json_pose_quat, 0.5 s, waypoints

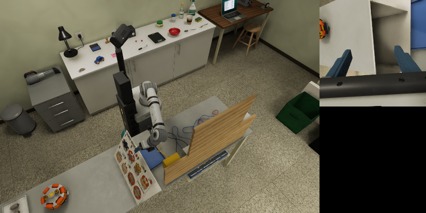R -280 -545 312, -45 30 -84, 88 -2 -48, 80. Base. Camera -477 -1093 1481, 33 53 -78, 85 -53 -1
{"arm": {"position": [-0.280, -0.545, 0.312], "rotation": [0.277, -0.711, -0.643, 0.069], "gripper": 0.080}, "base": [0.000, 0.000, 0.000]}

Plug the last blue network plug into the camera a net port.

{"arm": {"position": [-0.300, -0.546, 0.276], "rotation": [0.280, -0.710, -0.643, 0.069], "gripper": 0.051}}
